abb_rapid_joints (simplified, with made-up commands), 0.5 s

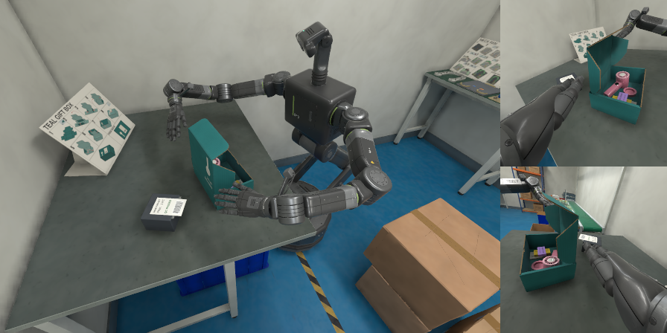R joints 75 43 -39 65 106 -84 -22, 587 -248 947, -23 45 -86, 70 70 17, 29, tips 56 104 74, 27 144 97, 4 153 102, -17 145 98, -40 123 86. L joints 88 51 -68 66 126 -73 -28, 586 248 946, -23 -45 -86, -70 69 -18, 29, tips 55 -104 74, 27 -144 97, 5 -153 102, -17 -144 97, -40 -123 85. Torso joints 198. Base. Camera 863 650 1569, -42 -60 -68, -83 56 2
T_ROB_R: MoveAbsJ [74.9,43.3,-38.9,65.2,105.9,-84.5,-22.1], v10, fine, tool0;
T_ROB_R: g_MoveTo 29.3;
T_ROB_R: Set_thumb [55.8,104.0,74.0];
T_ROB_R: Set_index [27.0,143.7,96.7];
T_ROB_R: Set_middle [4.1,152.9,102.3];
T_ROB_R: Set_ring [-17.2,144.8,97.7];
T_ROB_R: Set_little [-39.8,122.9,85.6];
T_ROB_L: MoveAbsJ [88.1,50.6,-68.0,65.7,125.8,-72.7,-27.6], v10, fine, tool0;
T_ROB_L: g_MoveTo 29.3;
T_ROB_L: Set_thumb [55.0,-104.0,74.0];
T_ROB_L: Set_index [26.8,-143.6,96.7];
T_ROB_L: Set_middle [4.8,-153.0,102.1];
T_ROB_L: Set_ring [-17.2,-144.4,97.1];
T_ROB_L: Set_little [-40.4,-123.1,84.9];
Set_torso [198.1];
Set_base [0.0,0.0,0.0];

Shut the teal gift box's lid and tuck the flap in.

T_ROB_R: MoveAbsJ [79.2,33.2,-36.9,53.8,105.3,-87.8,-54.8], v150, fine, tool0;
T_ROB_R: g_MoveTo 29.0;
T_ROB_R: Set_thumb [55.9,103.9,74.0];
T_ROB_R: Set_index [27.0,143.6,96.8];
T_ROB_R: Set_middle [4.1,152.9,102.2];
T_ROB_R: Set_ring [-17.3,144.1,98.3];
T_ROB_R: Set_little [-39.9,123.0,85.6];
T_ROB_L: MoveAbsJ [92.2,30.6,-63.1,35.4,125.2,-87.7,-65.0], v300, fine, tool0;
T_ROB_L: g_MoveTo 29.6;
T_ROB_L: Set_index [26.9,-143.3,96.2];
T_ROB_L: Set_middle [4.8,-153.1,101.9];
